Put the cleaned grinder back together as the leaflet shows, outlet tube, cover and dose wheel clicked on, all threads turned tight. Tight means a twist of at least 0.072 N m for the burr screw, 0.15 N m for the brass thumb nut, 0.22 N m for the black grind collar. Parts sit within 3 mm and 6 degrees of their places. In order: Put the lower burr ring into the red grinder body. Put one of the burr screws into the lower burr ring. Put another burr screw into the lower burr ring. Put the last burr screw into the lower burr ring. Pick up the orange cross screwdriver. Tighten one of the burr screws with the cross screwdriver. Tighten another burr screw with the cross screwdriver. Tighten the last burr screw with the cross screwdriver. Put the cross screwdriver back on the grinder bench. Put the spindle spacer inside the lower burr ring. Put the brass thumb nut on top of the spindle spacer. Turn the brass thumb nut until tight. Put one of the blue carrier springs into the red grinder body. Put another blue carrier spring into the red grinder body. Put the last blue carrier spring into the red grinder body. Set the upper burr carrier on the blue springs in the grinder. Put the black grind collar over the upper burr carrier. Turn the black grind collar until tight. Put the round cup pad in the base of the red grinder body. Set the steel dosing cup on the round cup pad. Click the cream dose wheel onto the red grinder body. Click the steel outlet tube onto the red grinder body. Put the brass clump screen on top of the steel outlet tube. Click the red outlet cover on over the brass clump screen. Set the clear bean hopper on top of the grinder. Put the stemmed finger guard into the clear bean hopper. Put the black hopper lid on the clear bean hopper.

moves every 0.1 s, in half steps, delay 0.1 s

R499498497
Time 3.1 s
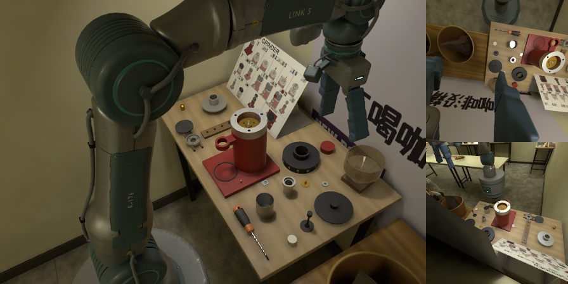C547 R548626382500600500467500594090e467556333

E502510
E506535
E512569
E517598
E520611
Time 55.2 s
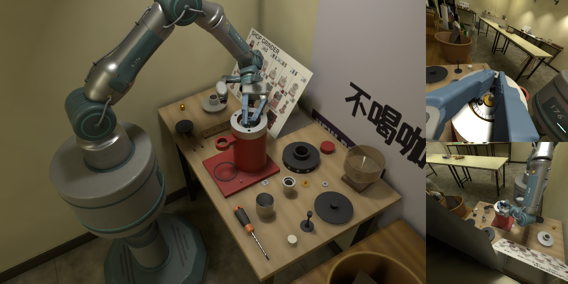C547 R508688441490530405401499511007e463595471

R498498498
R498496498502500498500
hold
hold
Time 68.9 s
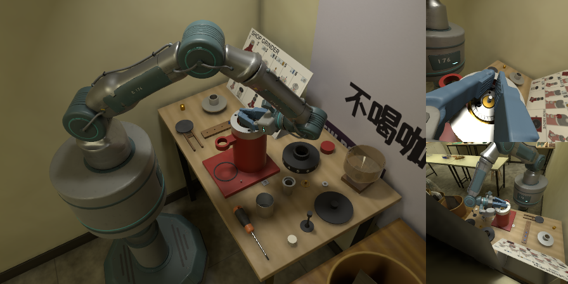C547 R502687456424531557560500580006e480604422

hold
hold
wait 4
R497500502
R497502502
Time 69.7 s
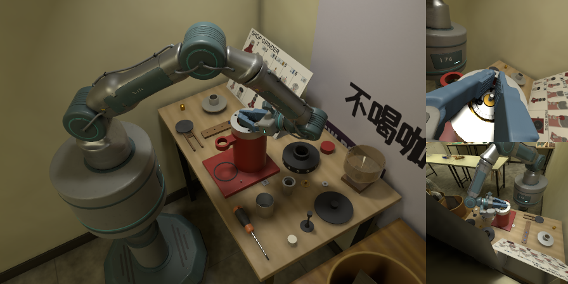C547 R502688456423531556558500581006e481605423

R497504502
R497504500
hold
hold
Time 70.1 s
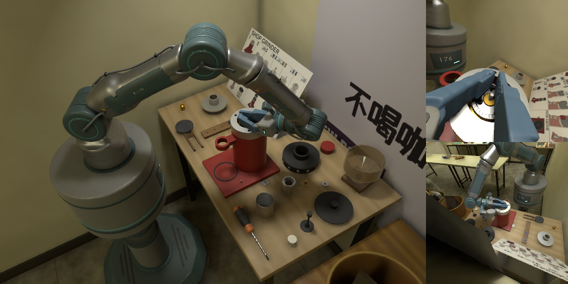C547 R502689456423531556558500581006e481606423

R497498500502500499505
hold
hold
R494500499500500500500
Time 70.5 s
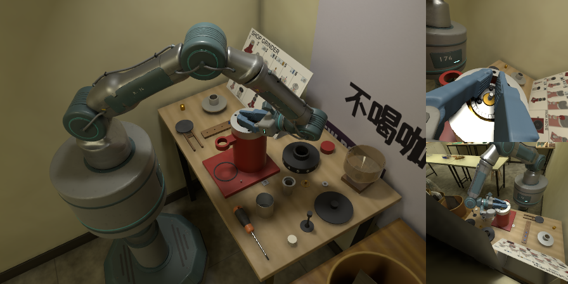C547 R502689456423531555558500581011e481606423

R496498501
R496494501
R497488500
R497476500
R498468501
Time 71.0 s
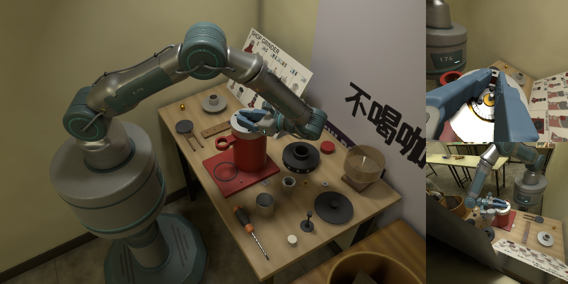C547 R502688456423531555558500581012e481605423

R497472502
R497482502
hold
hold
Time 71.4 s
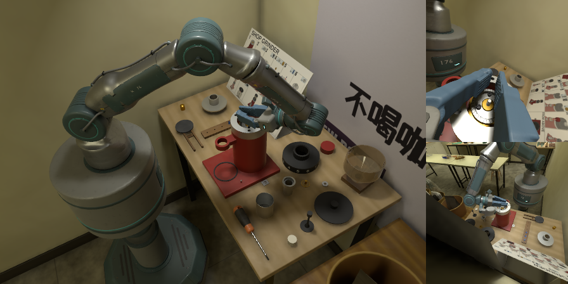C547 R502684456423531556558500581012e479602423

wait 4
R498496501
Re501508502
Re497512502
Re494518502
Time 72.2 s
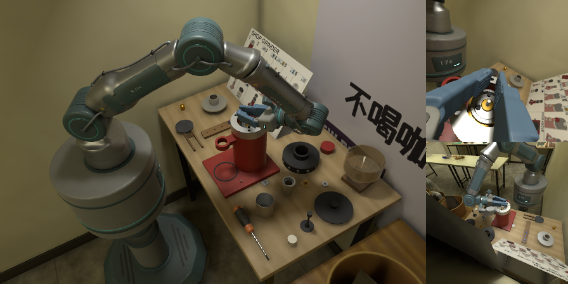C547 R502683456423531556558500581012e479603423

Re491520501
Re490522503
Re490524503
Re490526503
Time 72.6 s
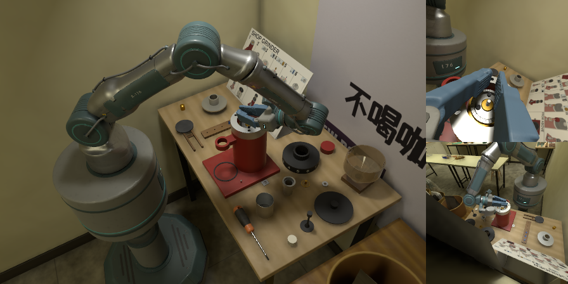C547 R502684456423531556558500581012e477605423

Re491524501
Re491524501
R497498502e494520502
Re498518501
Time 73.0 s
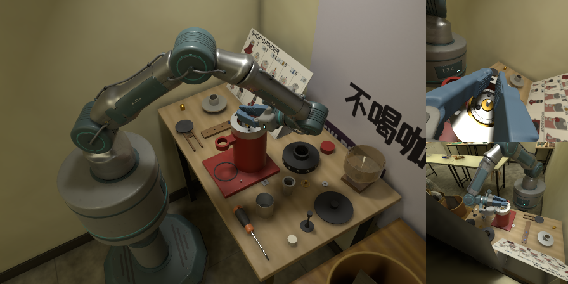C547 R502683456423531556558500581012e474610423

hold
hold
hold
hold
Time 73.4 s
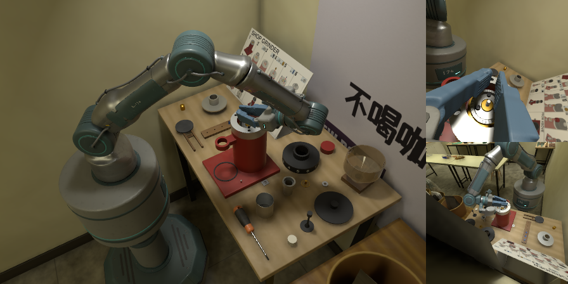C547 R502683456423531556558500581012e473610423

R496494491503500493500
R494488477505498487500
R486482454509496474500
R483484436515492464500
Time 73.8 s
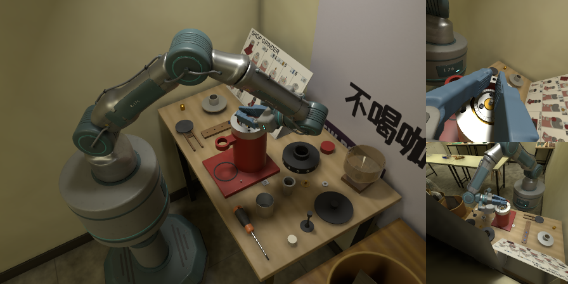C547 R502682453424534556558494582012e472609422

R481490425519486453500
R481502424521482447506
R482514430520476443500
R482522432518472443508
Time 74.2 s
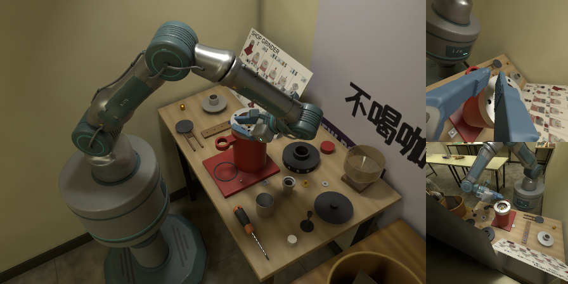C547 R498682437434552555540462584018e462598415

R486530437515468443500
R486536440514464443505
R487540442513458444500
R487540447511454443505
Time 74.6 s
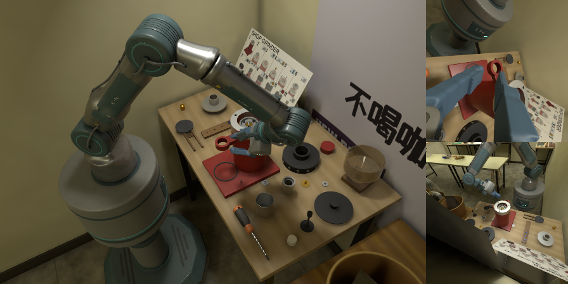C547 R496690424446569547501444583028e454592412

R488544449509448444500
R487544449509444445505
R488548450506440446500
R489548452504436450506
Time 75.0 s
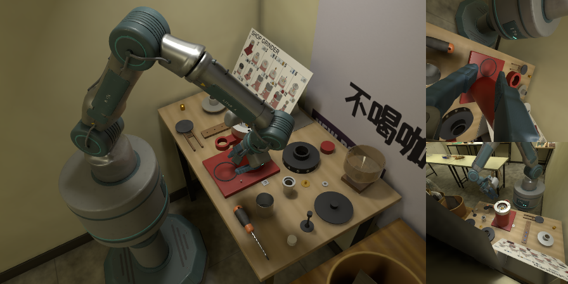C547 R494698415457582537457445572038e449588411

R489550453501432452500
R493554453500430455500
R492556453497428457500
R491560454495426461500
